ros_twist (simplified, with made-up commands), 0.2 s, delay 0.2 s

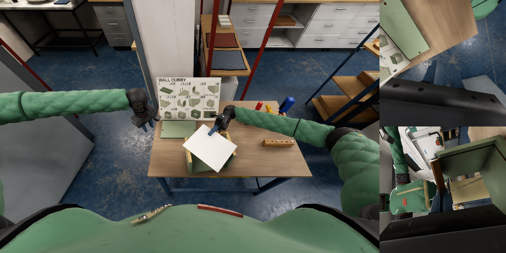R 556 -111 185, -76 65 0, 0 0 -100, 2. L 572 218 224, 0 0 -100, -76 65 0, 30. Base. Head 0 54. Camera 137 1 856, 57 0 -82, 0 -100 0

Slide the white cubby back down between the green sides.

right_twist: {linear: {x: -0.001, y: 0.005, z: 0.099}, angular: {x: -0.06, y: -0.15, z: 0.02}}
right_gripper: {position: 0.000}
left_twist: {linear: {x: -0.064, y: -0.092, z: -0.007}, angular: {x: 0.00, y: 0.00, z: 1.08}}
left_gripper: {position: 0.031}
cmd_vel: {linear: {x: 0.000, y: 0.000}, angular: {z: 0.00}}
head: {pan: 0.00, tilt: 0.00}
